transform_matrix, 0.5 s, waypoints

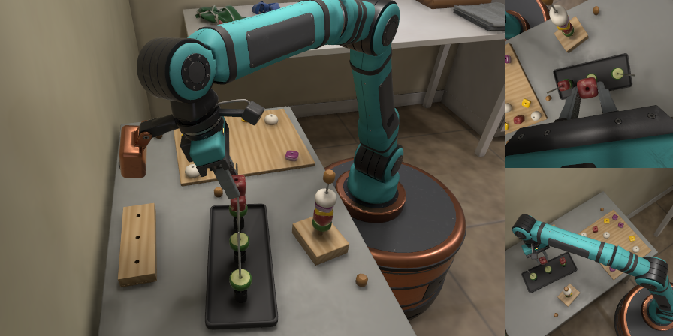R 483 636 215, -30 -5 -95, -15 99 0, 31. Camera 397 1142 660, 8 -78 -63, -100 -9 0
matrix: -0.941 -0.149 -0.304 0.483 -0.141 0.989 -0.048 0.636 0.308 -0.002 -0.951 0.215; gripper: 0.031

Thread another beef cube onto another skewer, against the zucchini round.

matrix: -0.942 -0.138 -0.305 0.481 -0.131 0.990 -0.042 0.636 0.308 0.000 -0.951 0.162; gripper: 0.026
